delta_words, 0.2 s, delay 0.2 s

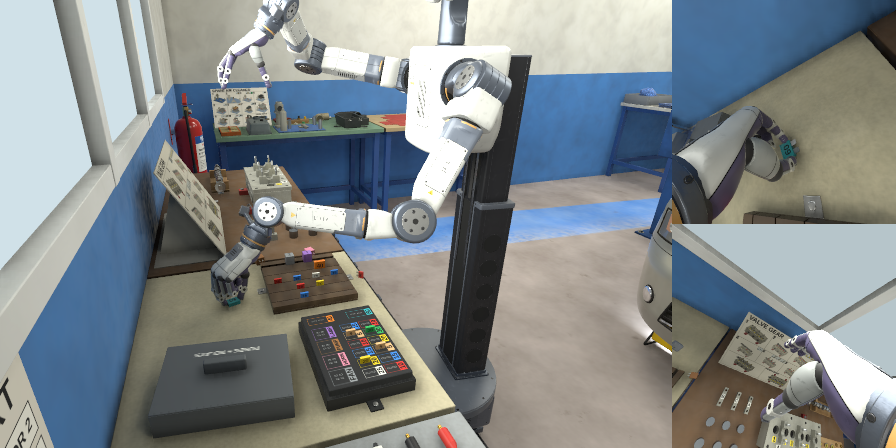R -241 91 1171, 0 100 0, -98 0 -19, 96, tips 15 -12 123, 21 106 124, 4 106 125, -13 107 122, -28 104 102. L -244 537 825, 0 100 0, 81 0 58, 13, tips 15 -27 124, 15 -66 125, 7 -43 72, -10 -40 63, -21 -39 57. Base. Camera 1352, 0 39 92, 100 0 0

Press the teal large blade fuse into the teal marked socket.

R right 0t500500500 L up 2 tipaway 0 close 13t501490497i502511497m500500495r500500495l500499496 B500500500
